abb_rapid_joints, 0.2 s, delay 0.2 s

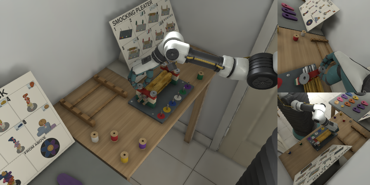R joints 28 15 72 26 -62 -19, 595 -324 93, 5 1 -100, 98 21 5, 17, tips 11 32 123, 25 64 124, 6 63 124, -10 43 56, -22 42 51. Torso joints 408. Base. Camera 536 402 789, 6 -70 -71, -99 -12 3
MoveAbsJ [27.9,15.2,72.5,25.5,-62.1,-18.8], vmax, fine, tool0;
g_MoveTo 16.8;
Set_thumb [10.5,31.8,123.1];
Set_index [24.7,63.9,124.4];
Set_middle [6.1,63.3,123.5];
Set_ring [-10.2,43.4,55.7];
Set_little [-21.8,41.5,50.6];
Set_torso [407.7];
Set_base [0.0,0.0,0.0];

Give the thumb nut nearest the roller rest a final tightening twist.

MoveAbsJ [27.1,13.9,73.8,20.7,-61.3,-12.5], vmax, fine, tool0;
g_MoveTo 1.4;
Set_thumb [22.0,61.7,109.1];
Set_index [20.7,48.0,118.4];
Set_middle [5.6,51.2,118.0];
Set_ring [-10.3,43.0,55.7];
Set_little [-21.0,40.7,51.3];
